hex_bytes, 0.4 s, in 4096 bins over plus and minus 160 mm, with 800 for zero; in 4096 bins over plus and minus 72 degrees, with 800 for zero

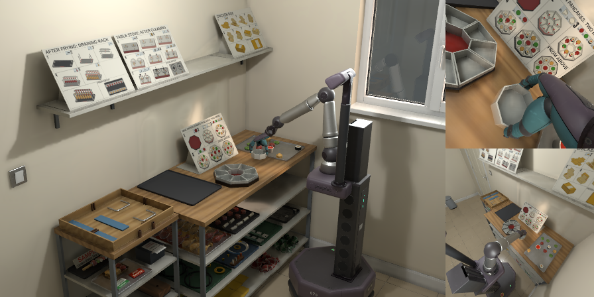R 229 1309 3196, 0 100 0, -95 0 32, 87, tips 15 -3 125, 24 99 126, 7 99 125, -10 42 56, -22 42 51. Base. Camera 1406, 0 37 93, 100 0 0

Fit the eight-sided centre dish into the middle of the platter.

CDAA3A7FC7F97FC6BB3FD800800800800800800800800800800800800800800800800800800
